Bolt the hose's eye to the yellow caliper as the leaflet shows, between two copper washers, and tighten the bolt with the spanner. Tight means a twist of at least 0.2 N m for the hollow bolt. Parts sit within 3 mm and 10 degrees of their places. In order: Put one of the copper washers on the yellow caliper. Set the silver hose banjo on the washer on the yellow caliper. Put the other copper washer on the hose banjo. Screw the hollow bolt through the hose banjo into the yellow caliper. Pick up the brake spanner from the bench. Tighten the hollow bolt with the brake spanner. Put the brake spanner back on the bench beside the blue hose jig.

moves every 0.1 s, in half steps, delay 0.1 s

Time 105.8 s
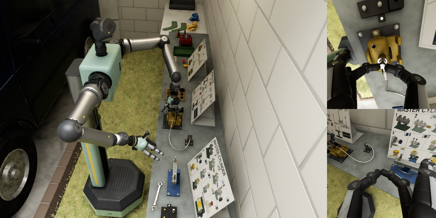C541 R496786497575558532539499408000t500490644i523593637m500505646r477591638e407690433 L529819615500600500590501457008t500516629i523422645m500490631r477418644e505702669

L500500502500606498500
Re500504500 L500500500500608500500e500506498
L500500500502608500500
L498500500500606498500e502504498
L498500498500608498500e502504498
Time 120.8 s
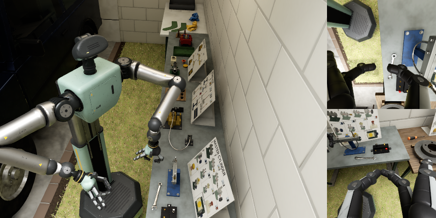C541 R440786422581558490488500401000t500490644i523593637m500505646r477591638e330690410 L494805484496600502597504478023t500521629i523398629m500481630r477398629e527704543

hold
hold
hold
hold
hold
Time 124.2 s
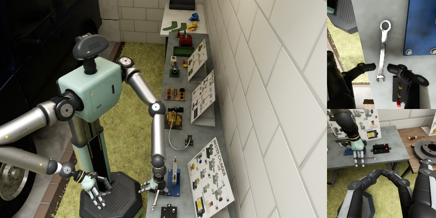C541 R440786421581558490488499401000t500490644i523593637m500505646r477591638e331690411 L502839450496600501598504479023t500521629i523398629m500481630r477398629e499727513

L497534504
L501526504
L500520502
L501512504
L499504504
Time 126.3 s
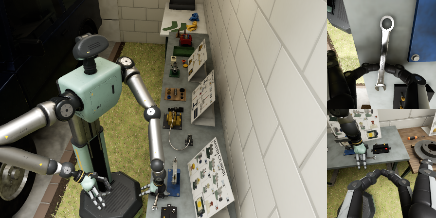C541 R440786421581558490488499401000t500490644i523593637m500504646r477591638e331690411 L502846450496600501598504480009t500515629i523401633m500489631r477402633e492733510

Li500506505r500506505
L499496504i500507505r500507505
L499492504r500507504
L499486504r500506504
L499480504i500504503r500506504
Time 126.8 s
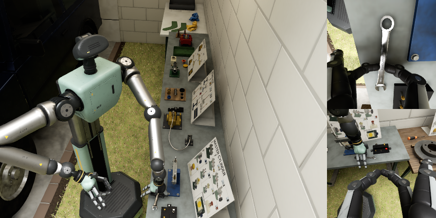C541 R440786421581558490488500401000t500490644i523593637m500505646r477591638e331690411 L502845450496600501598504480008t500515629i523410639m500489631r477412640e493732511

L499474504i500505503r500506503
L501474504i500503502r500503501
L501476504i500500499r500501501
Li500501500r500503501
L499492504i500502501r500503501
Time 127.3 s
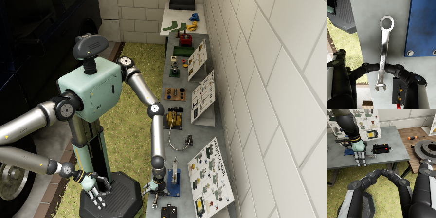C541 R440786421581558490488499401000t500490644i523593637m500504646r477591638e331690411 L502840450496600501598504480008t500515629i523414642m500489631r477416643e497728512

Li500505502r500501500
Lr500502501
L501496504
L499484508i500504502r500503501
L498470514
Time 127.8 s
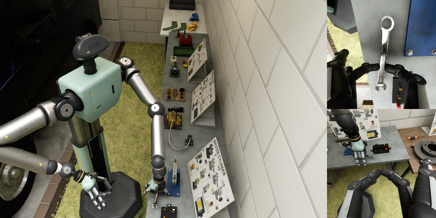C541 R440786421581558490488499401000t500490644i523593637m500504646r477591638e331690411 L502839450496600501598504480008t500515629i523420644m500489631r477421645e498728512

L499456526
L501444540e557456537
L502434560e567448550
L500428577e571448566
L499432589500498500500e568454576
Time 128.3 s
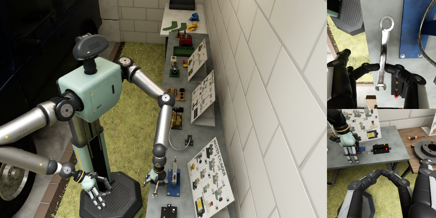C541 R440786421581558490488500401000t500490644i523593637m500505646r477591638e331690411 L502825460496600501598504480008t500515629i523423645m500489631r477423645e511718522

L500442595e558462575
L502452598500500500500
L507462604
L510472608
L512480609500500500500
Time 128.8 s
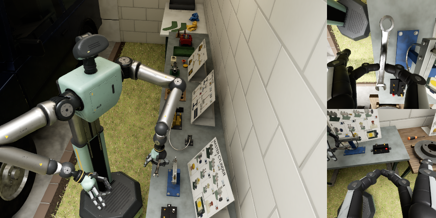C541 R440786421581558490488500401000t500490644i523593637m500504646r477591638e331690411 L503812486497600500598503480008t500515629i523423645m500489631r477423645e528708545

L516486611
L520490608502500498500e520484592
L530492605e514484595
L539492602e509482606
L551496598500500500500e500490607
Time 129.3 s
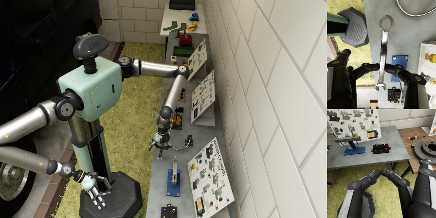C541 R440786421581558490488500401000t500490644i523593637m500505646r477591638e331690410 L509809515498600500598502480008t500515629i523423645m500489631r477423645e534704572

L560496593500500498500e493490604
L566500590e487492601
L567498584e482494593
L562498579500498498500e480494581
L556498572e479494569
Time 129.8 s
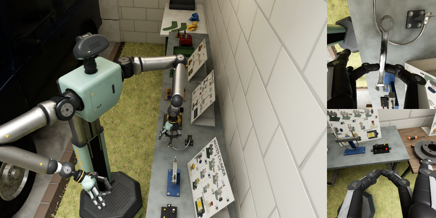C541 R440786422581558490488499401000t500490644i523593637m500504646r477591638e331690411 L525809539499600500598501480008t500515629i523423645m500489631r477423645e532701601

L546498557
L533498540
L517500522
hold
hold
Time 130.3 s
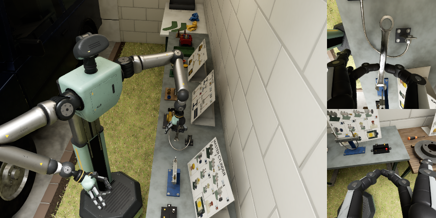C541 R440786422581558490488499401000t500490644i523593637m500504646r477591638e331690411 L534809550499600500598501481008t500515629i523423645m500489631r477423645e527700614

hold
hold
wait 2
L498498500
hold
hold
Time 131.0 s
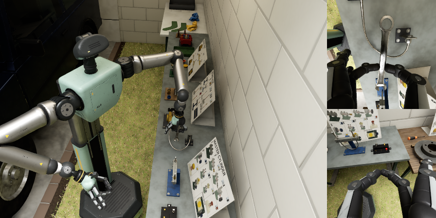C541 R440786422581558490488499401000t500490644i523593637m500504646r477591638e331690411 L534809550500600500598500481008t500515629i523423645m500489631r477423645e527700614

hold
B500502504
B498507515
B496514530
B494521544
B493528557
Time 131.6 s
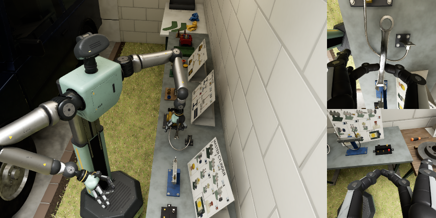C541 R446786425581558494492500400000t500490644i523593637m500505646r477591638e337690410 L534809557500600500599500485008t500515629i523423645m500489631r477423645e525700622

B491531565
B490533569
B490533571
B491531566
B492527559
